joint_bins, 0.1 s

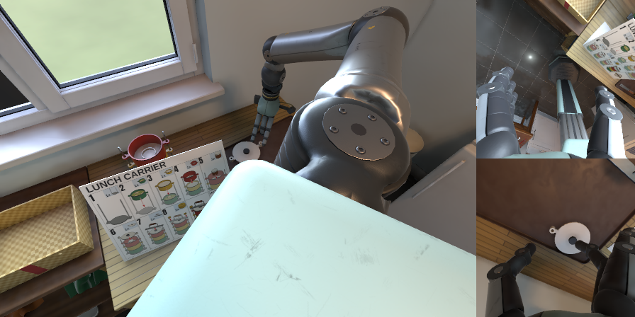R joints 96 93 -124 81 -62 4 -18, 311 -676 935, -1 0 -100, -12 99 1, 64, tips 0 -42 145, 23 100 132, 0 40 147, -23 98 133. L joints 149 32 -124 115 -72 44 -105, 452 176 1317, 0 0 -100, 0 -100 0, 126, tips 0 76 145, 23 -74 147, 0 -74 147, -23 -74 147. Torso joints 880. Base. Head -60 54. Camera 91 -66 1597, 29 -51 -81, -87 -50 0

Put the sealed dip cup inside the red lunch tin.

124 136 129 128 132 127 121 130 128 128 128 128 128 128 128 128 128 128 128 128 128 128 128 128 128 128 128 255 128 128 128 128 128 128 128 128 128 128 128 128 128 128 128 128 128 128
